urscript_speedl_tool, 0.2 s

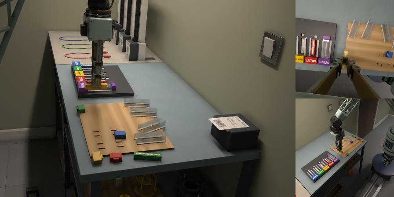R -156 468 1167, -1 100 -2, 27 -2 -96, 15. Base. Camera 1438, 4 41 91, 100 -9 0

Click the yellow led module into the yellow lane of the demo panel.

speedl(in_tool([0.028, -0.233, -0.006, 0.00, 0.00, 0.00]), a=5)
rq_move(255)
set_base([0.000, 0.000, 0.00])
